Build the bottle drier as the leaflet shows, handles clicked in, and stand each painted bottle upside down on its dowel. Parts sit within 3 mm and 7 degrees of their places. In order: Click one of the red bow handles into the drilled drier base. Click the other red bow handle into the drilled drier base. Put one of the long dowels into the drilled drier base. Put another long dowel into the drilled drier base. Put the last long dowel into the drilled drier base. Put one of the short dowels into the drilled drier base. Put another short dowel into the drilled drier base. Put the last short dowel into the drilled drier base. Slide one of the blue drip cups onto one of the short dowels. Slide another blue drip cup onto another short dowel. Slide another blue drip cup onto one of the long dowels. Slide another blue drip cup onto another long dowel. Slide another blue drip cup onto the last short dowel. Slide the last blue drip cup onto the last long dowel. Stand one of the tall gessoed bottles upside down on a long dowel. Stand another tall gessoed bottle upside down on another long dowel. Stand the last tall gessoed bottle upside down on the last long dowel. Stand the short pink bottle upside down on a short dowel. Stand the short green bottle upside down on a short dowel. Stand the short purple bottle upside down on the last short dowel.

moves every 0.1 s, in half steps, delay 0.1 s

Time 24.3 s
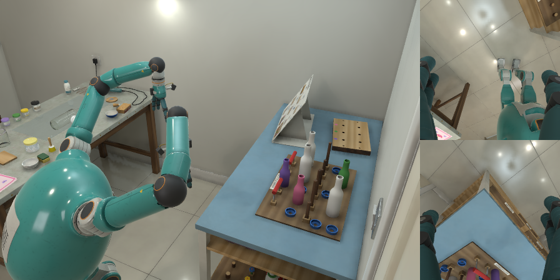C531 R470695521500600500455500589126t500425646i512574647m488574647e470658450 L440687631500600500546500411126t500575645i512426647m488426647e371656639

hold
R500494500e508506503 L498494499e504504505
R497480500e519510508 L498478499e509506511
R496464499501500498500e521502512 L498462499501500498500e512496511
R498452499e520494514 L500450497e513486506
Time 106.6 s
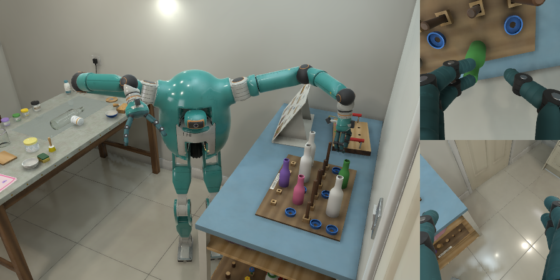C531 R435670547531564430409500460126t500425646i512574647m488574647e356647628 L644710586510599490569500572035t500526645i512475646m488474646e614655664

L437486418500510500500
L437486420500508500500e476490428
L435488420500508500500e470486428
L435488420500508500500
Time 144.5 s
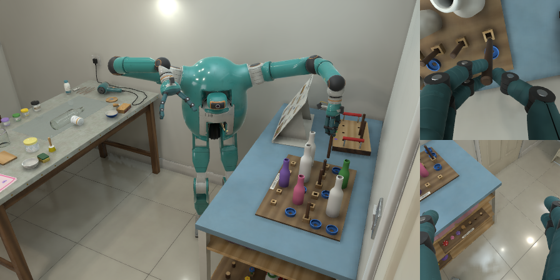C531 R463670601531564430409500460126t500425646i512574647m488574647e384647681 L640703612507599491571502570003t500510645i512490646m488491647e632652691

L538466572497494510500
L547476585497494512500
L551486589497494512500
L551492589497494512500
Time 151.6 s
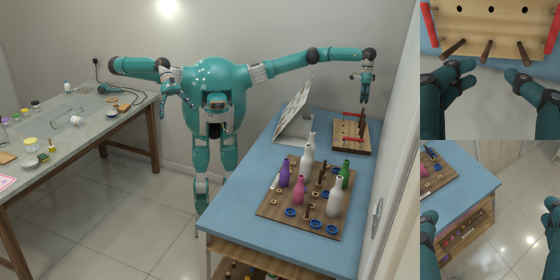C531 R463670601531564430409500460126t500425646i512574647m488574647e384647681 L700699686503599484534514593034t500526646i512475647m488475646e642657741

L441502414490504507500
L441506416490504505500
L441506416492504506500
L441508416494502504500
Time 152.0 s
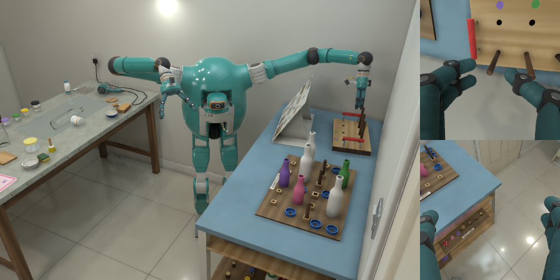C531 R463670601531564430409500460126t500425646i512574647m488574647e384647681 L687699667498597476536523590034t500526646i512475647m488475646e642656738

L439510416494502502500
L439510416
L439510418498502500500
L439512418502504498500
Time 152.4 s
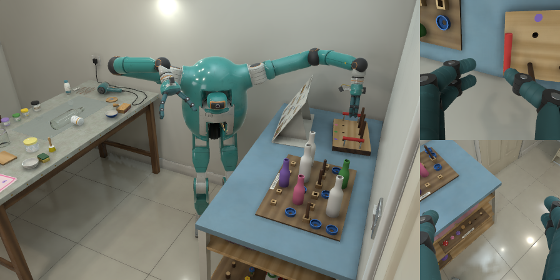C531 R463670601531564430409500460126t500425646i512574647m488574647e384647681 L674700649496596473537527589034t500526646i512475647m488475646e642655730

L437512420
L435512418504502496500e488490433
L437514418506502494500e482488427
L437514418506502494500e479492419
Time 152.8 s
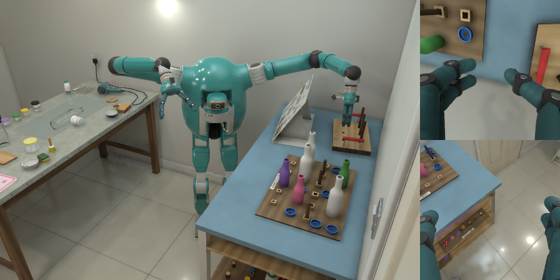C531 R463670601531564430409500460126t500425646i512574647m488574647e384647681 L660703631498597475540524589034t500526646i512475647m488475646e641654716

L437518420508502494500e473496414
L435518420510502493500e463494410
L435520422511500491500
L435524422511502491500
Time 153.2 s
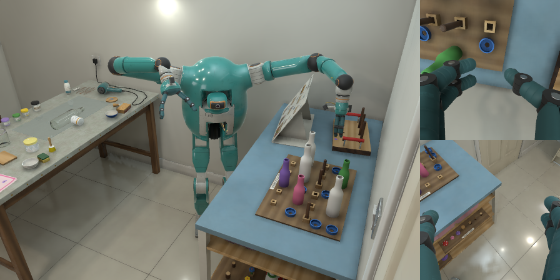C531 R463670601531564430409500460126t500425646i512574647m488574647e384647681 L646707613502598482542516589034t500526646i512475647m488475646e635652697

L438528426513502491500
L446532435513502491500
L457534447510502493500
L472530466504502494500
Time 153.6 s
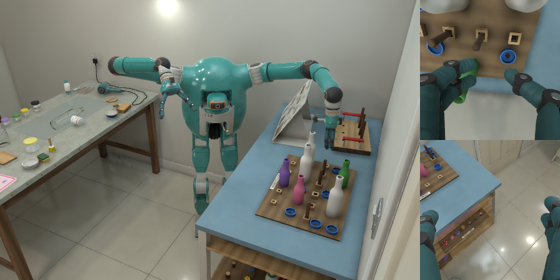C531 R463670601531564430409500460126t500425646i512574647m488574647e384647681 L633713597508599492543504590034t500526646i512475647m488475646e622654676

L485528483502502496500
L494518494
hold
L500502498
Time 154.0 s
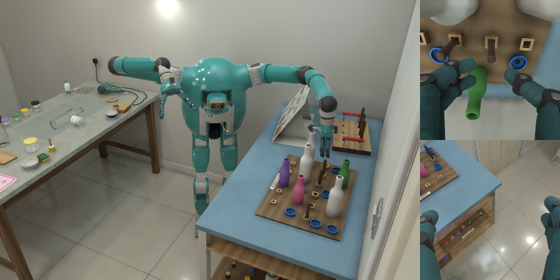C531 R463670601531564430409500460126t500425646i512574647m488574647e384647681 L629719592511599495545500590034t500526646i512475647m488475646e616658669

hold
hold
hold
L504518506
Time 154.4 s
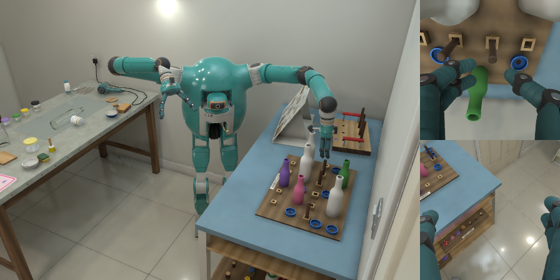C531 R463670601531564430409500460126t500425646i512574647m488574647e384647681 L629719592511599494545500589034t500526646i512475647m488475646e616658669

L505536510
L506546508
L502544502
L500538500
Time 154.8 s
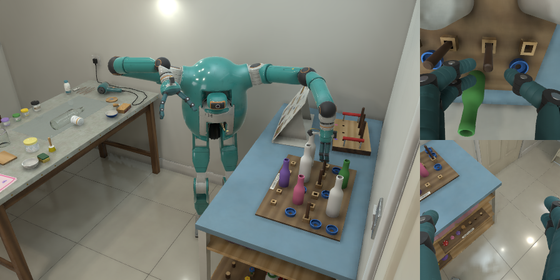C531 R463670601531564430409500460126t500425646i512574647m488574647e384647681 L630727593511599494545500590034t500526646i512475647m488475646e618660670

L498528500
L498516500
hold
hold
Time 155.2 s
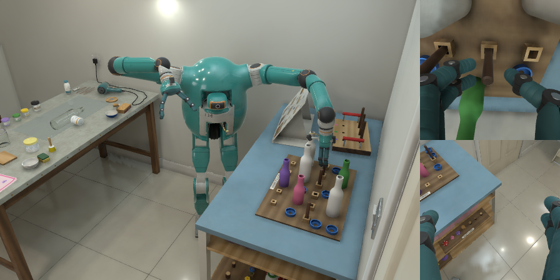C531 R463670601531564430409500460126t500425646i512574647m488574647e384647681 L630732593511599494545500590034t500526646i512475647m488475646e619663670

Lt500495500i500504500m500503500
Li500505500m500504500
Lt500495500i500505500m500504500
Lt500495500i500505500m500504500
Lt500495500i500505500m500504500
